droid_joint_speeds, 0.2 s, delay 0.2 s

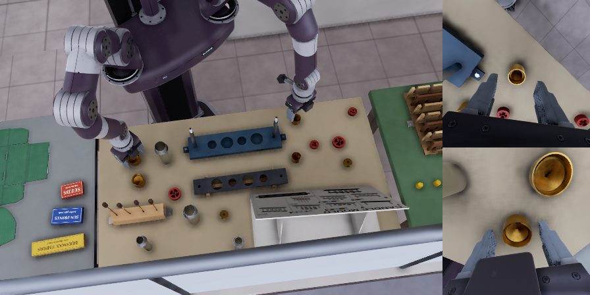R joints 45 37 56 109 0 -22 -60, 189 -318 829, 0 1 -100, 26 -97 -1, 70. L joints 9 50 21 97 0 13 -9, 430 248 874, -1 0 -100, -1 100 0, 58. Torso joints 812. Base. Camera 870 -333 2162, -35 20 -91, 59 80 -5

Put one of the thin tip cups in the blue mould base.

[0.00, 0.00, 0.00, 0.00, 0.00, 0.00, 0.00, 0.68, 0.00, 0.00, 0.00, 0.00, 0.00, 0.00, 0.00, 0.38, 0.000, 0.000, 0.000, 0.00]
